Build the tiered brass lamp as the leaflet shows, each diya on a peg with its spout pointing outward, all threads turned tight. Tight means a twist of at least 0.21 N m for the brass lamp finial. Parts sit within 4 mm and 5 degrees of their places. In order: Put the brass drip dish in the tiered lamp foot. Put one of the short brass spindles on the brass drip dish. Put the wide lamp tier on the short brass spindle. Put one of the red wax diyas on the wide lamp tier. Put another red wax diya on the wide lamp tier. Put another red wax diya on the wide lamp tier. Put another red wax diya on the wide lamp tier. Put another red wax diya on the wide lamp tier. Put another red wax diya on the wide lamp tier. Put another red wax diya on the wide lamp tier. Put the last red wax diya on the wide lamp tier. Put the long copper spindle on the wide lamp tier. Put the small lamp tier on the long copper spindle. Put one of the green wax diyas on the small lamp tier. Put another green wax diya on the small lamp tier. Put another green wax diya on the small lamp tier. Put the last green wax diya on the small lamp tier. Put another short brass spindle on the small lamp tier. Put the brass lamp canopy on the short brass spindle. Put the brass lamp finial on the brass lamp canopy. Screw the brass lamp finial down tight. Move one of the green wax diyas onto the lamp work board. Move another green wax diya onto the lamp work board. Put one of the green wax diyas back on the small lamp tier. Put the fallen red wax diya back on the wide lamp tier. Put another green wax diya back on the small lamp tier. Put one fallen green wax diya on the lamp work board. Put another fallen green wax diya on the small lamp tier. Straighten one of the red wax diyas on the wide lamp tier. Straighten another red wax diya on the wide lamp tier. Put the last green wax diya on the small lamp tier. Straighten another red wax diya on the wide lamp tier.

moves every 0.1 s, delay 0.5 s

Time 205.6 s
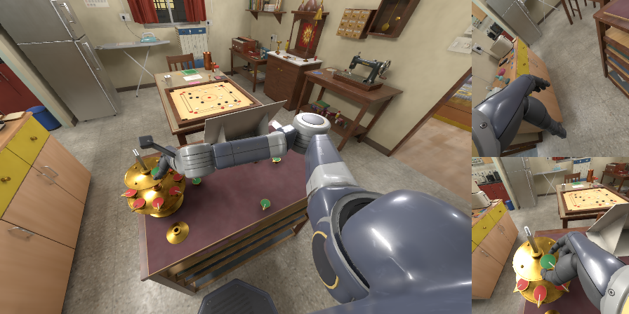C545 R438597332432573490485500599022t515521624i515571625m507545563r490542556l478542551e551565336 L333615261500600500549500413096t515512623i521394624m504394625r487393622l472396602e391601190 E475545

Rm500499506r500499504l500499503
Rm500500506r500499507l501498506
Rm500500506l500499503
Rm500500505r500499504
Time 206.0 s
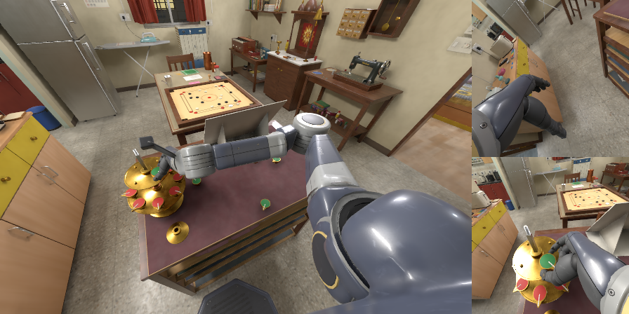C545 R438597331433573490485500599025t515519624i515573625m507545563r490542556l478542551e551565336 L333615261500600500549500413096t515512623i521394624m504394625r487393622l472396602e391601190 E475545

Rm499499504r500500502l500500502
Rr500500502
Rm500500501r500500502
Rm500500501l501500502
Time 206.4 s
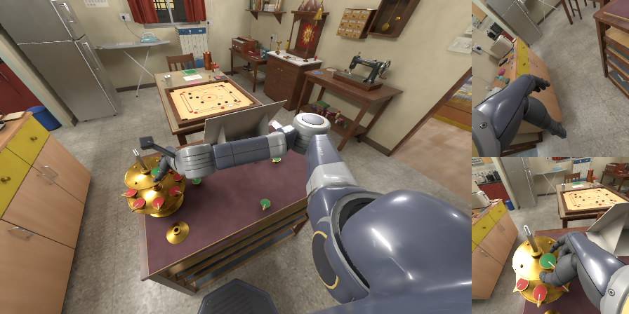C545 R438597331433573490485500599032t515514624i515579625m507544568r490541560l478540554e550565337 L333615261500600500549500413096t515512623i521394624m504394625r487393622l472396602e391601190 E475545

R502497500t500499500i500501500
R507488502501498499500
R514480506501496498500
R528486514501492495500e535483494 Le499500502
R541498522502488491500e549485489 Le499500502
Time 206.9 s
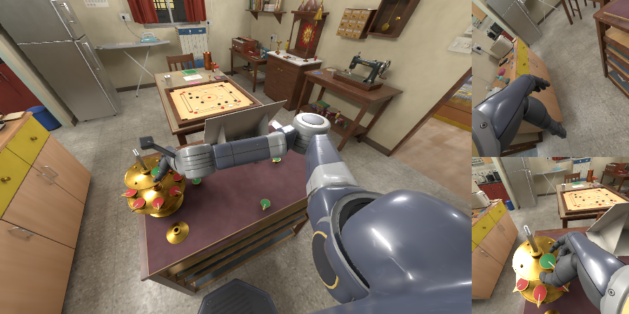C545 R438597331433573490485500599032t515514624i515579625m506544574r490540565l478540558e551565337 L333615261500600500549500413096t515512623i521394624m504394625r487393622l472396602e391601190 E475545

R546508526503486490500e552490484
R546515526503486491500e547495482 Le499498499
R545518525504486491500e540497481
R545518524505485491500
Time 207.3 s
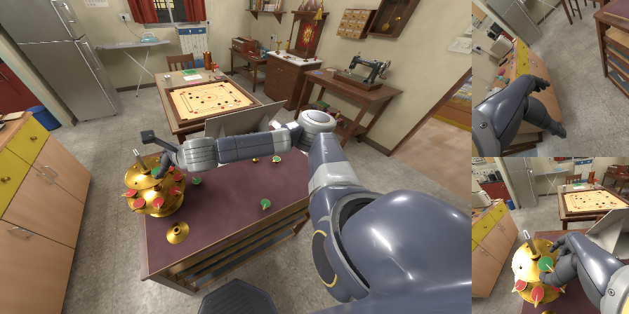C545 R441593333434574489483499598033t515513624i515580625m506543574r490540566l479540559e554562336 L333615261500600500549500413096t515512623i521394624m504394625r487393622l472396602e392601190 E475545

R545519523505485491500
R545519524506486491500
R545519524506486491500e521510486
R545519523506485491500e517513486
